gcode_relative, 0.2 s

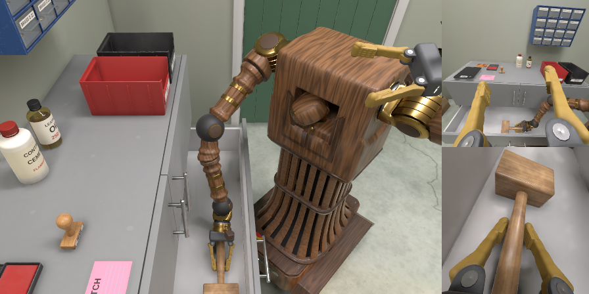R 474 -44 329, 58 54 -61, 71 -70 6, 26. L 332 180 1126, 70 -71 -7, -66 -68 31, 100. Camera 876 367 1429, -52 -52 -68, -71 71 0

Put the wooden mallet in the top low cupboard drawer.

T1 G91 G1 X0.0 Y-0.2 Z-0.7 A-0.2 B0.3 C-0.1 S62.3
